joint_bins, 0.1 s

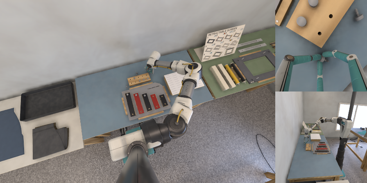R joints 82 49 -113 87 80 -55 40, 629 -351 13, 12 1 -99, 99 5 12, 9, tips 0 -6 196, 12 3 198, -14 4 198. Torso joints 501. Base. Camera 31 -27 1140, 34 -10 -93, -30 -95 0

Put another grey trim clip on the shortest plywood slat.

130 129 129 130 128 126 128 0 128 128 128 128 128 128 128 128 128 128 128 128 128
